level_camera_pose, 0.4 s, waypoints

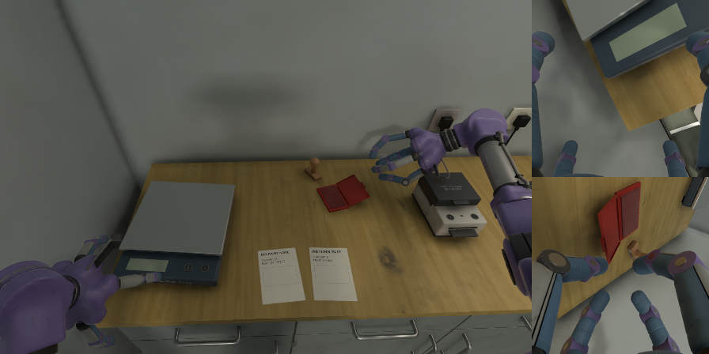R 351 604 673, -75 63 19, -43 -68 59, 50, tips 0 -35 179, 35 0 179, 0 35 179, -35 0 179. L -362 639 299, -12 88 46, 97 0 24, 195, tips 0 110 179, 110 0 179, 0 -110 179, -110 0 179. Camera 713, 0 70 72, 100 0 0
R588651418425563519457432559050t500500500i500500500m500500500r500500500 L410660325488588546597500524195t500500500i500500500m500500500r500500500

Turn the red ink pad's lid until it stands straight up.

R586654417431573499442446560050t500501500 L410660325488588547597500524195
